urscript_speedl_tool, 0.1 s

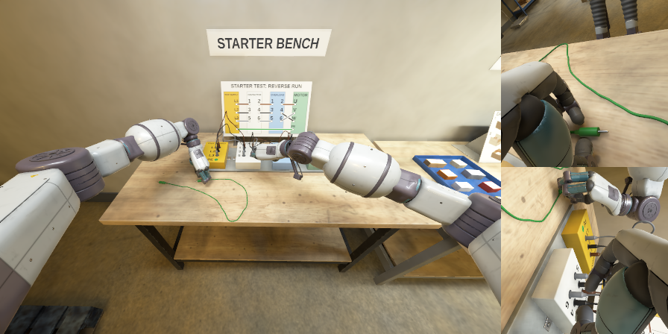R 68 495 607, 3 69 72, -99 -6 10, 11, tips 25 36 133, 26 80 135, 8 54 93. L -242 614 569, -5 100 -4, -65 0 76, 11, tips 24 -36 133, 26 -81 135, 9 -54 93. Base. Head 0 43. Camera 622, 0 68 73, 100 0 0

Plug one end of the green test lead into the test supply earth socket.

speedl(in_tool([0.000, 0.000, 0.000, 0.00, 0.00, 0.00]), a=5) # right
rq_move(231) # right
set_thumb([0.000, 0.000, 0.000]) # right
set_index([0.000, 0.000, 0.000]) # right
set_middle([0.000, 0.000, 0.000]) # right
speedl(in_tool([-0.003, 0.000, 0.035, 0.00, 0.00, 0.00]), a=5) # left
rq_move(231) # left
set_thumb([0.000, 0.000, 0.000]) # left
set_index([0.000, 0.000, 0.000]) # left
set_middle([0.000, 0.000, 0.000]) # left
set_base([0.000, 0.000, 0.00])
set_head([0.00, 0.00])
